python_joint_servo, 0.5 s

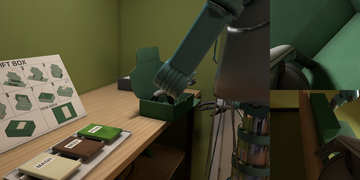R joints -20 24 -4 64 -25 57 -10, 298 -293 748, 85 8 -53, 24 82 52, 96, tips 16 -12 123, 21 102 125, 4 106 125. L joints 30 20 -76 100 -8 -79 78, 381 38 815, 3 0 -100, -100 0 -3, 96, tips 15 13 122, 21 -104 125, 4 -107 125. Torso joints 399. Base. Camera -160 946 1181, 59 -77 -24, -80 -61 0
right.servo_j([-0.349, 0.415, -0.078, 1.113, -0.439, 0.989, -0.167])
right.gripper.move(0.096)
right.move_thumb(0.016, -0.012, 0.123)
right.move_index(0.021, 0.102, 0.125)
right.move_middle(0.004, 0.106, 0.125)
left.servo_j([0.526, 0.340, -1.325, 1.749, -0.132, -1.370, 1.370])
left.gripper.move(0.096)
left.move_thumb(0.015, 0.013, 0.122)
left.move_index(0.021, -0.104, 0.125)
left.move_middle(0.004, -0.107, 0.125)
torso.move(0.399)
base.move(0.000, 0.000, 0.000)

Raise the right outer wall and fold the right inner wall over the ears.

right.servo_j([-0.354, 0.449, -0.086, 1.238, -0.401, 0.897, -0.035])
right.move_thumb(0.015, -0.012, 0.123)
right.move_index(0.021, 0.105, 0.124)
left.servo_j([0.521, 0.335, -1.329, 1.704, -0.118, -1.336, 1.371])
left.gripper.move(0.088)
left.move_thumb(0.018, 0.006, 0.124)
left.move_index(0.021, -0.106, 0.125)
left.move_middle(0.006, -0.102, 0.128)
